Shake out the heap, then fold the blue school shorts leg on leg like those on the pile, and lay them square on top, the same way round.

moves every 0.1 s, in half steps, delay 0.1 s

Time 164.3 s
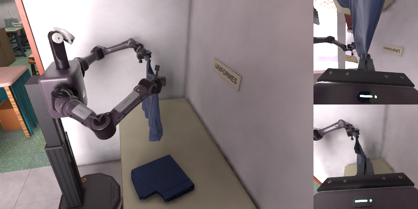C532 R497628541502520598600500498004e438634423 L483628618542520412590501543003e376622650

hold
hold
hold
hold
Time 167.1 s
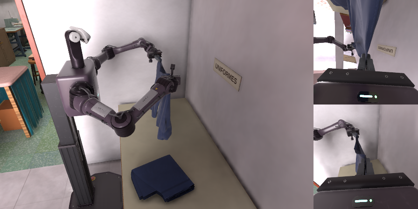C532 R518629545502520598600500498004e459634427 L504629622542520412590501543003e397622654

hold
R499500498 L499498496
R501500498 L501500496
hold
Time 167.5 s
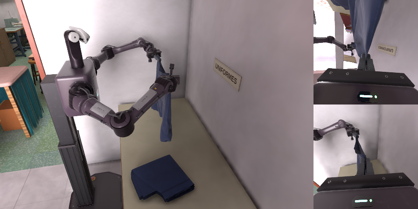C532 R517628545502520598600500498004e458634427 L503628621542520412590500543003e396622654

hold
hold
hold
hold
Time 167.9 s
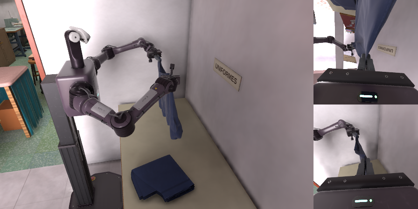C532 R517628545502520598600500498004e458634427 L504628621542520412590500543003e396622654

hold
hold
hold
hold
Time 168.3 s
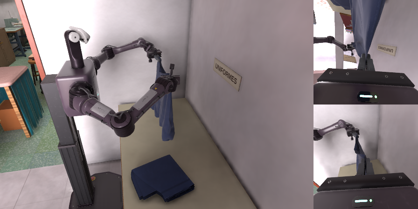C532 R517628545502520598600500498004e459634427 L504628621542520412590501543003e396622654

hold
hold
hold
hold
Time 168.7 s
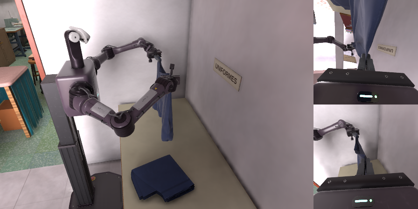C532 R517628545502520598600500498004e459634427 L504628621542520412590500543003e396622654

hold
hold
hold
hold
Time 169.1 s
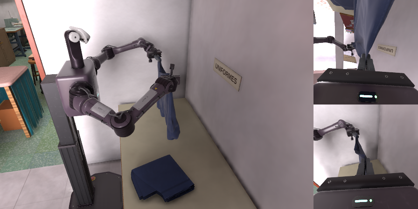C532 R517628545502520598600500498004e459634427 L504628621542520412590501543003e396622654

hold
hold
hold
hold
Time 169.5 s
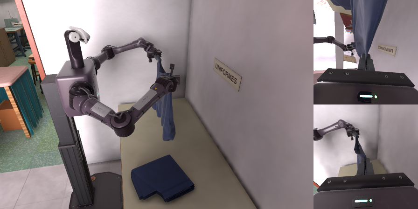C532 R517628545502520598600500498004e459634427 L504628621542520412590500543003e396622654

hold
hold
hold
hold
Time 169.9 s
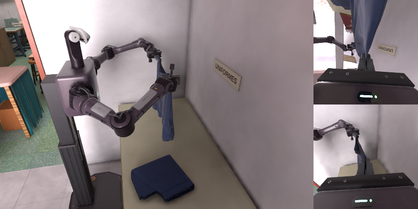C532 R517628545502520598600500498004e459634427 L504628621542520412590500543003e396622654

hold
hold
hold
hold
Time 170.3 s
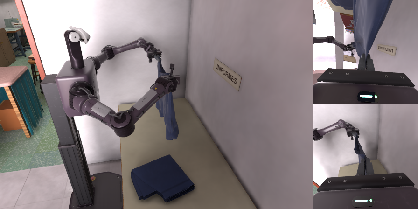C532 R517628545502520598600500498004e459634427 L504628621542520412590500543003e396622654

hold
hold
hold
hold
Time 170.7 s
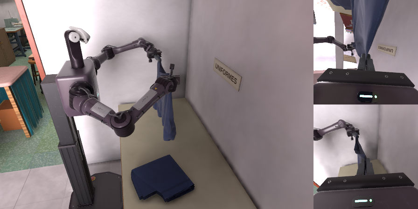C532 R517628545502520598600500498004e459634427 L504628621542520412590500543003e396622654

hold
R516500502500506500500 L513498504500496500500
R535500510500512500500 L534500512500490500500
R553504519500520500500 L553504519502484501500
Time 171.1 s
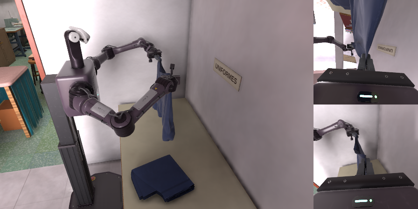C532 R519628546504520598600500496004e459634427 L505628622543520412590500544003e397622653

R568510523500526500500 L566508525502478501500
R575516521500530500500 L574514525500476500500
R578518518498530499500 L577518522502476499500
R581528515497524497500 L580526518505480497500
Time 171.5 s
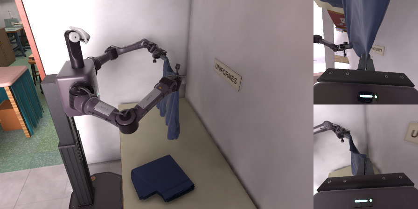C532 R534631551521520596598500479004e463635434 L520631627555520419583501556003e405623651

R582538513494516492500 L579536516509484496500
R568550509492512492500 L566548510512488495500
R543556502491508489500e512502530 L542554506512492493500
R498560493491498487500e499508502 L498558499513502489500
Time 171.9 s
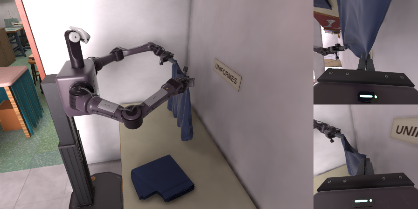C532 R551639555534523591594495466004e468636444 L537639631564523427576495565003e418623644

R460558487490490483500 L457558492516510488500
R435562482490486483500 L430562489516514488500
R424566481490484483500 L423564487516516488500
R430568482490484483500 L425566485516516488500
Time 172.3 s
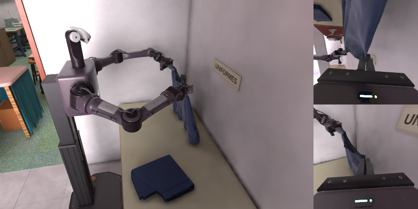C532 R546653554531526591595482473004e465639439 L532653630562526426578482559003e413629647

R436568482489484480500 L433566485518516486500
R438564483488484478500 L435564486519516485500
R436564482488484478500 L433560487519516483500
R435560482489486478500 L430558489519514483500
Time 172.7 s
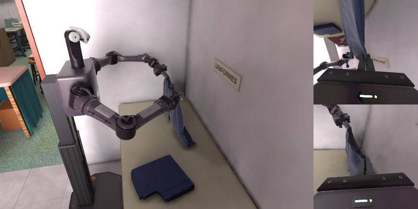C532 R532668551524529593593466486004e460643432 L518668627556529422582467546003e402633652

R433562481490486476500 L431560487519514483500
R433560481488484476500e485502479 L431560487519516483500
R435562482488484478500e486498482 L431560487519516483500
R436562482488484478500 L433558487519516483500
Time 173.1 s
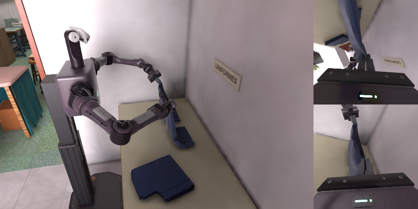C532 R517681549519533592587450500004e455645426 L504681624551533421581451531003e392634654

R435562482488484478500 L432560489521516483500
R432560483488484478500 L432558489521514483500
R433562481488486476500 L431560487519514483500
R433562481490484476500 L431560487519516483500
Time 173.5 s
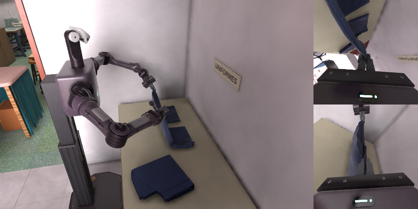C532 R504694546514538591576437515004e452646422 L490695622546538420576437514003e384633655

R435562482490484476500 L432560489519516483500
R436564482490484476500 L434560490518518482500
R436566482490482476500 L435564488518518480500
R438566483490482476500 L437564488518518480500
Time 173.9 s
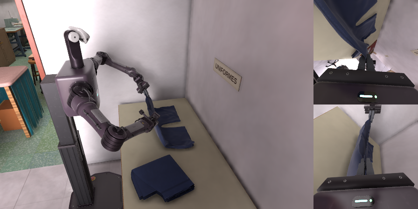C532 R490708544511543590561426528004e448648419 L476708619542543420568426496003e380633656

R438568483491482474500e498508501 L436564490520518481500
R436566484491480474500 L435564488518518480500
R436566484491480474500 L435564486518518480500
R436566484490482476500 L435564488518520480500
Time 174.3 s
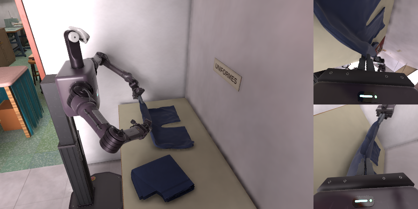C532 R477723541506547588541419541004e447651419 L463723617538547420554419477003e377634656

R436562484492482477500 L435560488518520480500e504504501
R436560484492482475500 L437558487518518480500
R434558484492482475500 L437554487518518480500
R432554485492482477500 L431554487516518482500
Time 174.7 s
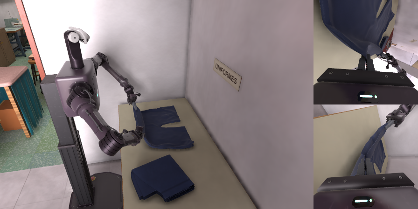C532 R462739538503553585516416552004e445656420 L448739614533553422534416457003e377636656

R432550485491482479500 L431550487515518483500
R433544485493484481500e498512508 L433544485515516485500
R437536487496486484500 L436536484512514487500
R447528487497488489500 L447526487507512490500
